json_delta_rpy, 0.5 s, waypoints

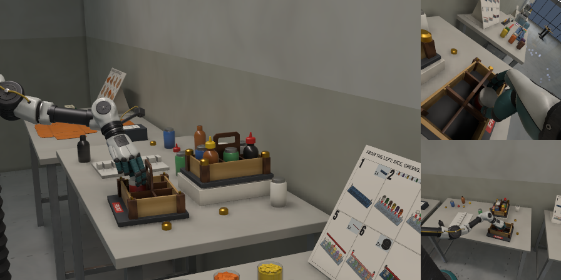R 377 -776 947, 17 -3 -99, -9 -100 1, 45, tips 15 16 124, 24 76 126, 7 75 125, -9 41 58, -21 37 57. Base. Camera -310 -2244 1431, 53 82 -23, 84 -55 -2

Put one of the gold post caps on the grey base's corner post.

{"arm": {"position": {"x": 0.2, "y": 0.0, "z": -1.1}, "grip": 0.59, "thumb": {"thumb_x": -0.1, "thumb_y": -4.9, "thumb_z": 0.0}, "index": {"index_x": 0.0, "index_y": 6.5, "index_z": 0.0}, "middle": {"middle_x": 0.0, "middle_y": 6.6, "middle_z": 0.1}, "ring": {"ring_x": 0.0, "ring_y": -1.0, "ring_z": 6.2}, "little": {"little_x": -0.6, "little_y": 1.9, "little_z": 2.5}}}
